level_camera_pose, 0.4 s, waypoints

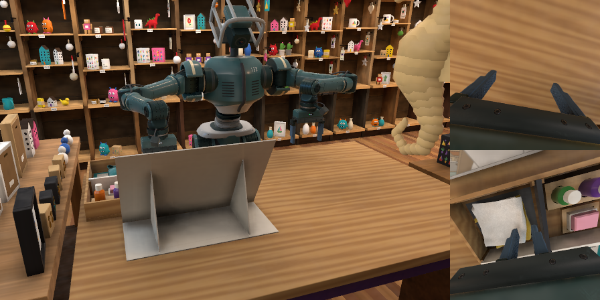R -218 464 1113, 0 100 0, -95 0 -30, 25. L 324 439 1382, 0 100 0, -96 0 -29, 110. Base. Camera 560, 0 33 94, 100 1 0
R445616528500600500405500470025 L581610596500600500404500471110 B500500500

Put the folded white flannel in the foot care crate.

R458610538500600501405500470051 L581610596499600500404499471110
